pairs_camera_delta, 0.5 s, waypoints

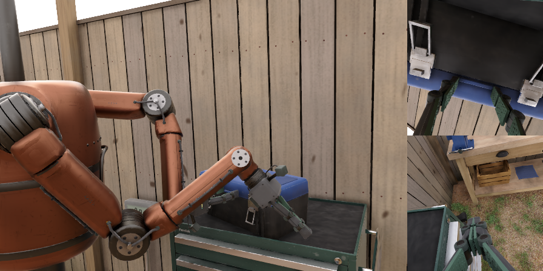R 278 263 922, 68 72 -12, -34 17 -93, 0. L 84 210 1230, 78 -14 61, -62 -8 78, 69. Camera 536, -6 -99 -15

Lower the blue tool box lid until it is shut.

R: position x=+0 y=+0 z=+0 rotation rx=-0.1 ry=-0.2 rz=-0.2 grip=+40 | L: position x=-1 y=+1 z=+0 rotation rx=-0.1 ry=-0.1 rz=+0.3 grip=+25
